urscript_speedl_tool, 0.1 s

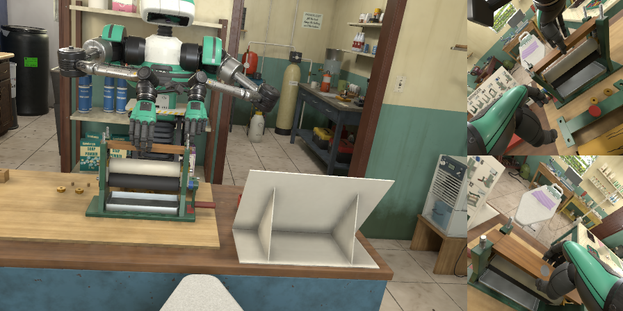R -223 390 1197, 0 100 -1, 13 -1 -99, 34, tips 15 24 124, 21 73 125, 4 73 125, -13 74 121, -27 70 110. L -111 406 1369, 0 100 -1, -11 0 99, 56, tips 15 -12 124, 24 -82 125, 6 -83 125, -10 -40 66, -21 -39 60. Base. Camera 630, 4 31 95, 99 -12 0

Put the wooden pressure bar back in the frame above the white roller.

speedl(in_tool([0.000, 0.000, 0.025, 0.00, 0.00, 0.00]), a=5) # right
rq_move(203) # right
set_thumb([0.000, 0.000, 0.000]) # right
set_index([0.000, 0.000, 0.000]) # right
set_middle([0.000, 0.000, 0.000]) # right
set_ring([0.000, 0.000, 0.000]) # right
set_little([0.000, 0.000, 0.000]) # right
speedl(in_tool([0.000, 0.000, 0.000, 0.00, 0.00, 0.00]), a=5) # left
rq_move(106) # left
set_thumb([0.000, 0.000, 0.000]) # left
set_index([0.000, 0.000, 0.000]) # left
set_middle([0.000, 0.000, 0.000]) # left
set_ring([0.000, 0.000, 0.000]) # left
set_little([0.000, 0.000, 0.000]) # left
set_base([0.000, 0.000, 0.00])
